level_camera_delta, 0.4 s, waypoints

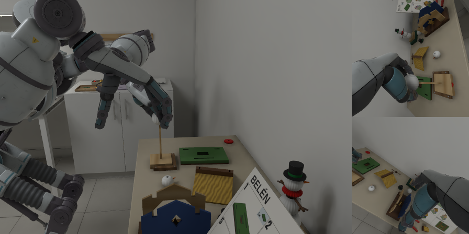R -101 205 564, 0 100 0, 99 0 13, 119, tips 21 -14 152, 30 130 154, 6 130 154. L -66 322 927, 40 84 38, -69 0 72, 51, tips 21 -21 153, 34 -92 155, 9 -92 154. Base. Camera 522, 0 33 94, 100 1 0

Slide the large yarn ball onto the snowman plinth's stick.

R500500500t500500500i500500500m500500500 L500588499500500500499t500500500i500500500m500500500 B500500500
